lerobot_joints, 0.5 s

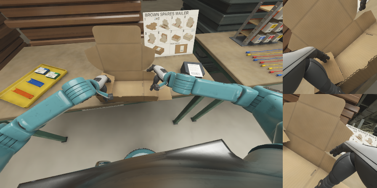R joints 55 51 -66 130 10 -64 89, 511 -130 913, 33 35 -88, 94 -7 33, 96, tips 15 -12 123, 21 104 125, 4 107 126. L joints 53 36 -60 126 18 -88 60, 492 113 894, 16 -2 -99, -98 14 -16, 96, tips 15 12 123, 21 -106 124, 4 -106 125. Torso joints 268. Base. Head -10 56. Camera 154 -13 1311, 55 -10 -83, -18 -98 0
{"right_j1.pos": 54.6, "right_j2.pos": 51.4, "right_j3.pos": -66.4, "right_j4.pos": 129.5, "right_j5.pos": 9.5, "right_j6.pos": -63.9, "right_j7.pos": 89.1, "right_grip.pos": 100, "right_thumb_x.pos": 14.7, "right_thumb_y.pos": -12.4, "right_thumb_z.pos": 122.9, "right_index_x.pos": 20.9, "right_index_y.pos": 104.4, "right_index_z.pos": 124.7, "right_middle_x.pos": 4.0, "right_middle_y.pos": 106.6, "right_middle_z.pos": 125.6, "left_j1.pos": 53.4, "left_j2.pos": 36.3, "left_j3.pos": -59.6, "left_j4.pos": 126.1, "left_j5.pos": 18.4, "left_j6.pos": -87.6, "left_j7.pos": 59.9, "left_grip.pos": 100, "left_thumb_x.pos": 14.7, "left_thumb_y.pos": 12.3, "left_thumb_z.pos": 122.6, "left_index_x.pos": 21.3, "left_index_y.pos": -106.2, "left_index_z.pos": 124.0, "left_middle_x.pos": 4.0, "left_middle_y.pos": -106.4, "left_middle_z.pos": 125.2, "t1.pos": 267.8, "forward.pos": 0.0, "left.pos": 0.0, "turn_left.pos": 0.0, "pan.pos": -10.5, "tilt.pos": 55.8}

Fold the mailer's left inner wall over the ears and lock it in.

{"right_j1.pos": 51.4, "right_j2.pos": 46.3, "right_j3.pos": -66.1, "right_j4.pos": 122.7, "right_j5.pos": -4.8, "right_j6.pos": -70.6, "right_j7.pos": 98.8, "right_grip.pos": 100, "right_thumb_x.pos": 14.9, "right_thumb_y.pos": -12.7, "right_thumb_z.pos": 123.5, "right_index_x.pos": 21.0, "right_index_y.pos": 106.0, "right_index_z.pos": 123.8, "right_middle_x.pos": 4.1, "right_middle_y.pos": 106.6, "right_middle_z.pos": 125.6, "left_j1.pos": 53.4, "left_j2.pos": 36.2, "left_j3.pos": -59.6, "left_j4.pos": 126.1, "left_j5.pos": 18.5, "left_j6.pos": -87.7, "left_j7.pos": 59.9, "left_grip.pos": 100, "left_thumb_x.pos": 14.7, "left_thumb_y.pos": 12.1, "left_thumb_z.pos": 122.7, "left_index_x.pos": 21.2, "left_index_y.pos": -106.1, "left_index_z.pos": 124.1, "left_middle_x.pos": 3.9, "left_middle_y.pos": -105.4, "left_middle_z.pos": 126.1, "t1.pos": 267.3, "forward.pos": 0.0, "left.pos": -0.1, "turn_left.pos": 0.0, "pan.pos": -10.5, "tilt.pos": 55.8}
